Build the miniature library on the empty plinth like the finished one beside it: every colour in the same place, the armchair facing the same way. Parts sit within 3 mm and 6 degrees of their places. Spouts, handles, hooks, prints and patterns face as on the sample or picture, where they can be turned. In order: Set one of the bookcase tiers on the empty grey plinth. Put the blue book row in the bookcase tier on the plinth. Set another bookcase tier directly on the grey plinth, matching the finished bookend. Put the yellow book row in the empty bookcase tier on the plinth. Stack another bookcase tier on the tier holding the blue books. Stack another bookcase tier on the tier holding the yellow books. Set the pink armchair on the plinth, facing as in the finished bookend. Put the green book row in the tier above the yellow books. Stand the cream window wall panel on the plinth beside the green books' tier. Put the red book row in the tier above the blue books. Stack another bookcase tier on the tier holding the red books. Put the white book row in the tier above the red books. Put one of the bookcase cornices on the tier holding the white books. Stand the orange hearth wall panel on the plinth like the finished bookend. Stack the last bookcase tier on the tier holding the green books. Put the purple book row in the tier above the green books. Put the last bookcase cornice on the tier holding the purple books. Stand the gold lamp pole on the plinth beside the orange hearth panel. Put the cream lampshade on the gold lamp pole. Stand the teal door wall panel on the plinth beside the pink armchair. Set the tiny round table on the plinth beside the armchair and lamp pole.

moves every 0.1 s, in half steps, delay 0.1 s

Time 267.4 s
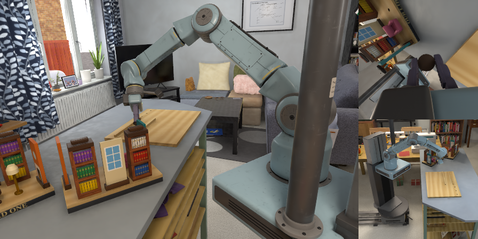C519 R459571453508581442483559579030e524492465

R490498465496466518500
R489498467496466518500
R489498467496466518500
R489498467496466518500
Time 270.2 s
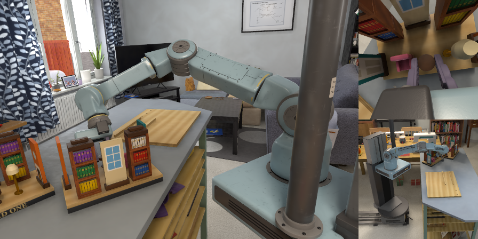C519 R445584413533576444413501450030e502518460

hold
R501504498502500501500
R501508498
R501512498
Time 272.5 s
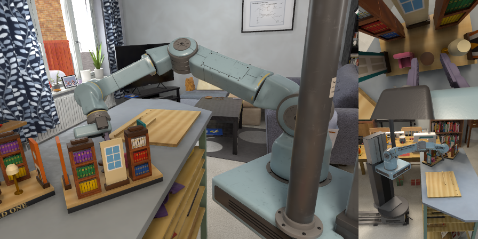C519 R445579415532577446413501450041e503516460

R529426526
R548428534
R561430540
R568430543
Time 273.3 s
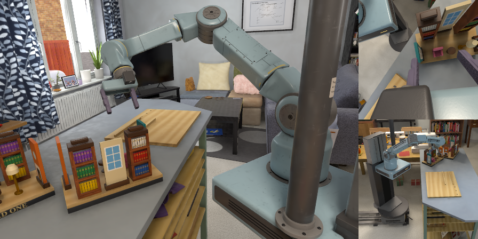C519 R467549430532577445413501450072e527492468

R529466520499500497500
R513482511
hold
hold
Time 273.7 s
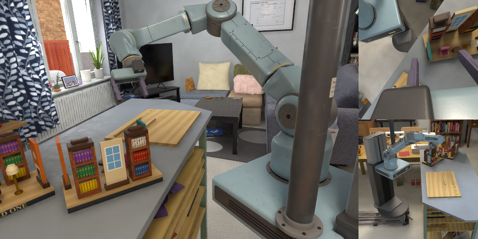C519 R472543434533577445413501450072e535487469

hold
hold
hold
hold
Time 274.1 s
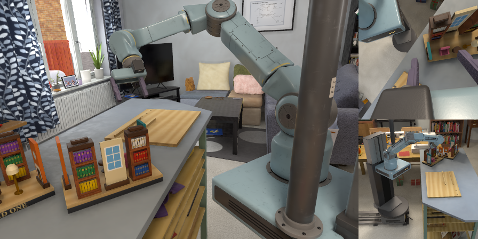C519 R472543434533576445413502450072e535487469

hold
hold
hold
hold
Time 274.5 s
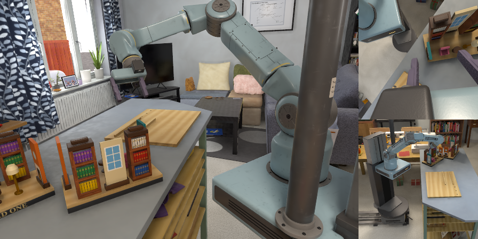C519 R472543434533576445413502450072e534487469

done
